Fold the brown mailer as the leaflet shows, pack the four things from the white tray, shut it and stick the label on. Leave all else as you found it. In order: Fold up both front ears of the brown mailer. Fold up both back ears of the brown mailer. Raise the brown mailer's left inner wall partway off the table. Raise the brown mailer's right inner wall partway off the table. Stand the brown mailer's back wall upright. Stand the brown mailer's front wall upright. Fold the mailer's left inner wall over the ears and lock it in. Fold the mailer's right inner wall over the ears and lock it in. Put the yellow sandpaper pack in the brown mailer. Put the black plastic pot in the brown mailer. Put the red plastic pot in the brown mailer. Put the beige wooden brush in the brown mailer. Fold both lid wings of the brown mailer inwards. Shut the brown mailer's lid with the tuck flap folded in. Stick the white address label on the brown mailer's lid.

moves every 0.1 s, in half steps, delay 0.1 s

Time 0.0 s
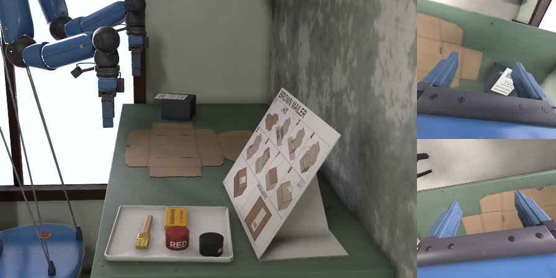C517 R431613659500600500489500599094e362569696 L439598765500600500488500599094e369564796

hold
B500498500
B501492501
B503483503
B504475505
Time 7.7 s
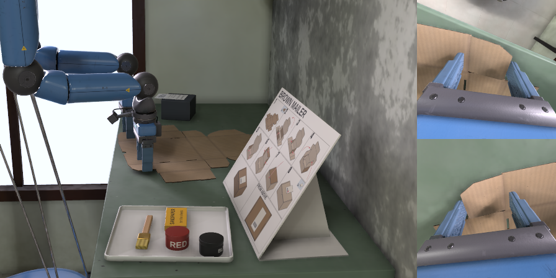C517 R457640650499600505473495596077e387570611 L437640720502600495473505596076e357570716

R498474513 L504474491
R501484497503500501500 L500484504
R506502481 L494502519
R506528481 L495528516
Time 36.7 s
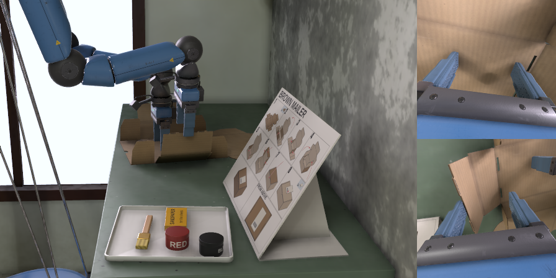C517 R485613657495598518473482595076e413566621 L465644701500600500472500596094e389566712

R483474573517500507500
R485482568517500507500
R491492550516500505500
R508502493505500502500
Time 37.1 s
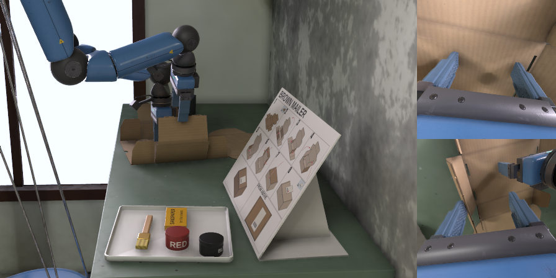C517 R480607672492595529474470592076e414566623 L465644701500600500472500596094e389566712

R522514436490500499500
R531530410482500496500
R530546408478500494500
R529560416477500492500
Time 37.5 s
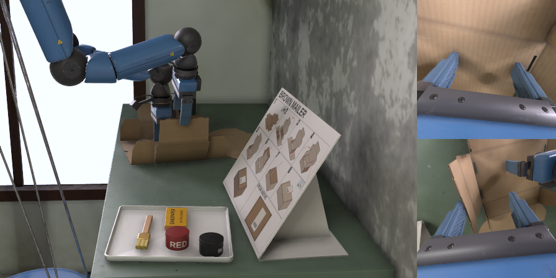C517 R484611659494597522474477594076e413566620 L465644701500600500472500596094e389566712

R527566424478500494500
R522542436482500496500
R517506452487500498500
R508466486
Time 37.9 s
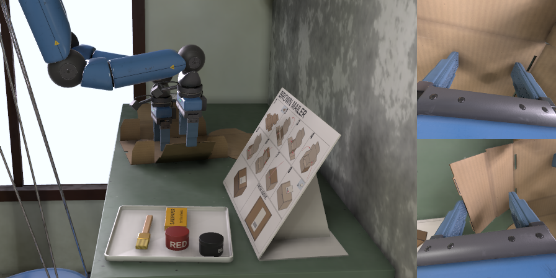C517 R489621643497600509473491596076e413567618 L465644701500600500472500596094e389566712

R502442517497494499519
R513462536496466497500
R530494547495438496500
R540510551497424495500
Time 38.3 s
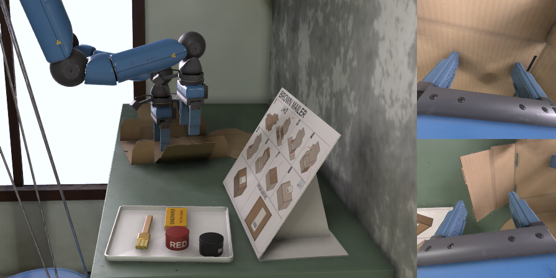C517 R490613647499600506456494590076e418565621 L465644701500600500472500596094e389566712

R539512550497422495500
R539510550497422495500
R539508550497422495500
R539510550497422495500
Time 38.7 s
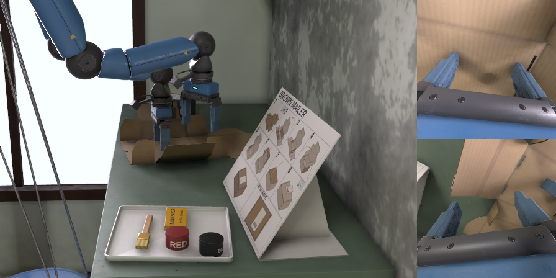C517 R497614657500600503417498556094e424562626 L465644701500600500472500596094e389566712

R539510550497422495500
R540512551497424495500
R536518549499428494500
R526548536499446494500
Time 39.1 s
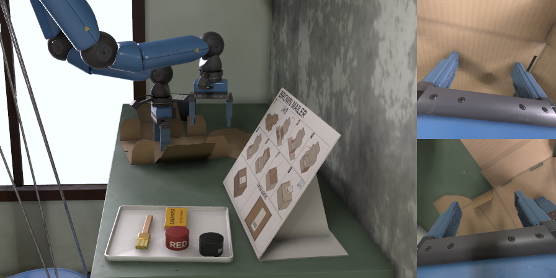C517 R506617669503600501400503493094e434555634 L465644701500600500472500596094e389566712

R515578519498470496500
R508596507500488500500
R505594502
R504558498
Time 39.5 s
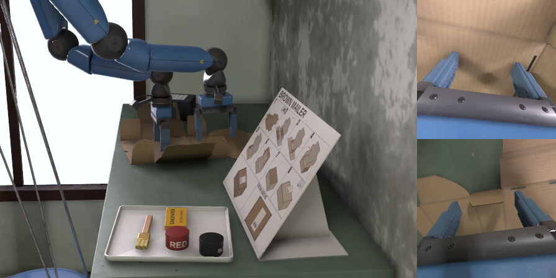C517 R509633673504600501404505472094e440549638 L465644701500600500472500596094e389566712

R504520500
hold
hold
hold
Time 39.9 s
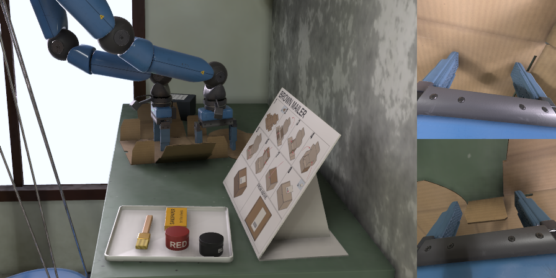C517 R509638673505600502404505472094e441548639 L465644701500600500472500596094e389566712

hold
R502504499
R502506499
hold
hold
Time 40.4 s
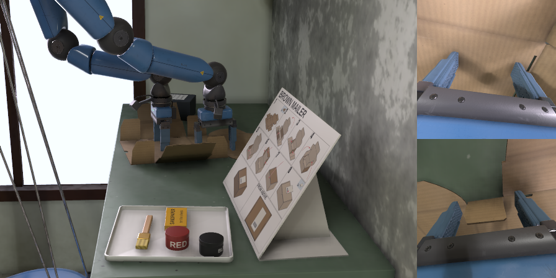C517 R509638673505600502404505473094e441549638 L465644701500600500472500596094e389566712

hold
R493502499
R482502496
R484496495
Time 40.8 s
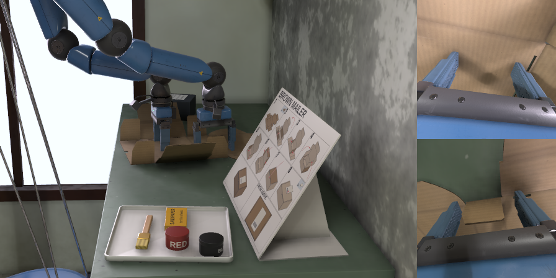C517 R506638672505600502404505473094e438551637 L465644701500600500472500596094e389566712

R492488498
R487484498
R482480496
R475478491
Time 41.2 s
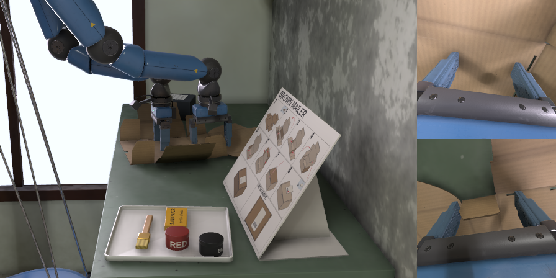C517 R504633672506600502404507473094e432555635 L465644701500600500473500596094e389566712

R466478489 L498524501500500500500
R462480489
R458486491 L499524503
R453494489
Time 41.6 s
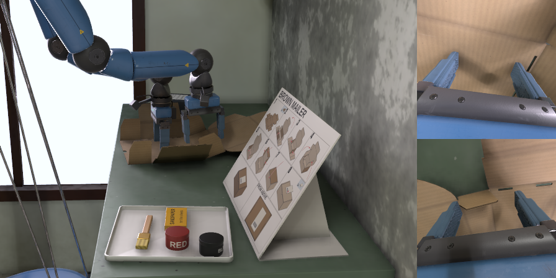C517 R498627670507600502404507473094e424561631 L465644701500600500473500596094e389566712

R452500487498500505476
R456504486496500509500
R462508489495500512500
R469516490496500514500
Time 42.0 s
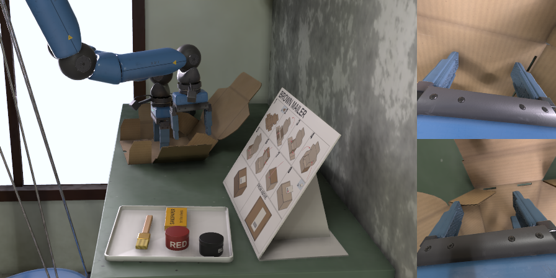C517 R489625668506600501404506473074e417564628 L465644701500600500473500596094e389566712

R475522491498500513500
R477526492
R477526492498500508500
R485524494
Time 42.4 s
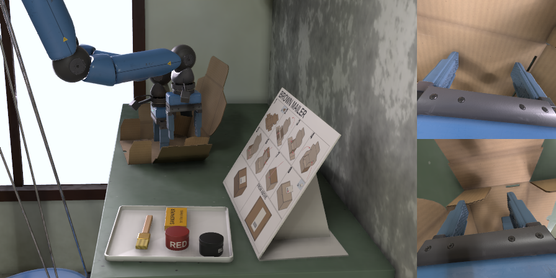C517 R484626666503600501404503472070e413565626 L465644701500600500473500596094e389566712

hold
hold
hold
L491482505503500489460
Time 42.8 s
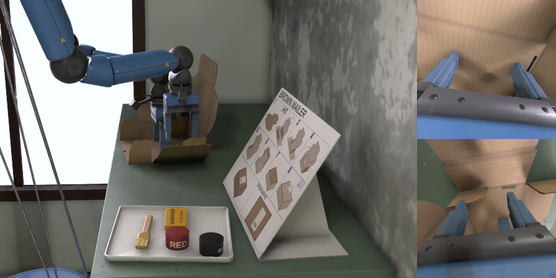C517 R483626666502600501404503472070e413566626 L465644701500600500473500596094e389566712

L484438509507502476460
L482406510507502467460
L474402512509502463500
L460432527513502452460
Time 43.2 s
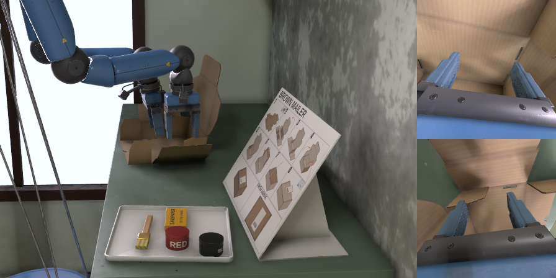C517 R483626666502600501404503472070e413566626 L460627702523597506475500597076e369570715

L445464541517502440460
R500520500 L435482552519500435500
L433490553518500433500
R498520501498506505500 L450498541515500444500
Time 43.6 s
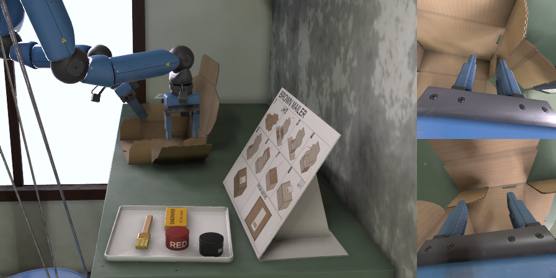C517 R483626666502600501404503473070e413566626 L447622713564575517475499597036e334565725

R499520503498510505500 L469504526511502458500
R502520504498512505500 L479508520508502464500
R501520502498514505500 L480512518509500466500
R501520502498514505500 L493524513508500468500
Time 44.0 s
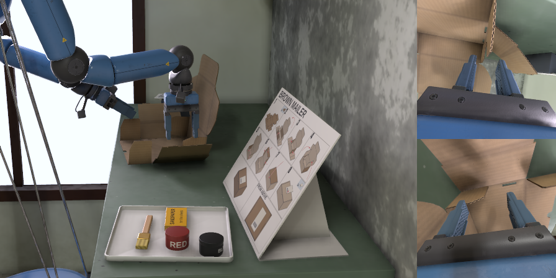C517 R483626667503600500402503481070e413565627 L440623718583551521475500597036e323560731

R501520502499514507500 L508536507509500470500
R501520502501514506500 L516542505509498470500
R501520502500514504500 L518542504507500471464
R499520503498518505500 L514528497503502480500
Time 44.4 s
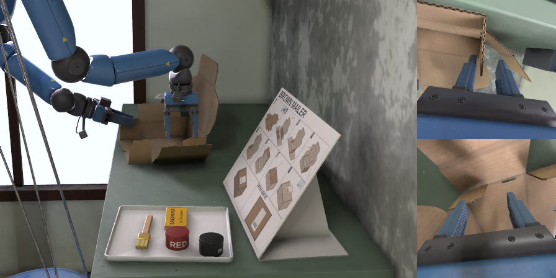C517 R483626668502600500401502490069e414565627 L441630719592532524475499597036e329563731

R500520504498520505500 L510510492
R501520502501514506500 L505500493
R500520500501506506500 L505500493500500500500
hold
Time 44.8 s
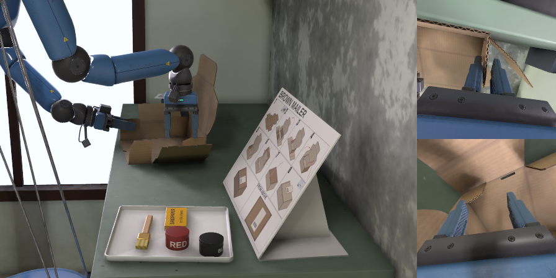C517 R483626669502600500400502502070e414565627 L443632717594526523476500597009e334565730

hold
R502518499
hold
hold
hold
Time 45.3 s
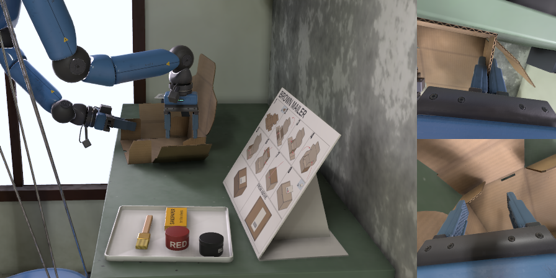C517 R483626669502600500400502502069e414565627 L443632717594526523476500597006e335565730

L507502505498498517500
L514500504494498531500
L515500503491500534500
L515500503492500532500
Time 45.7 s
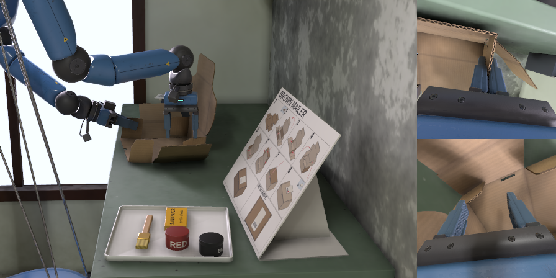C517 R483626669502600500400502502070e414565627 L445632717588543522476500597007e331564728

L516500505492500532500
L516500505493498533500
L518502504491498534500
L519506506489498542500
